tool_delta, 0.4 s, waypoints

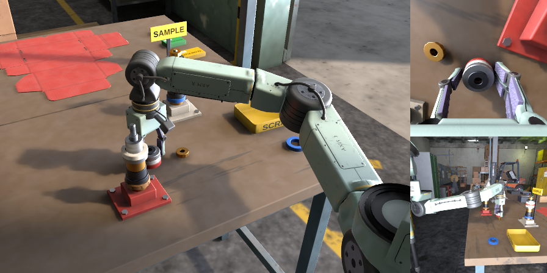R -126 667 839, 0 100 0, -67 0 -74, 67. Camera 687, 1 58 81, 100 -2 0

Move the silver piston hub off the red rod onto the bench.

R509511355500500500504
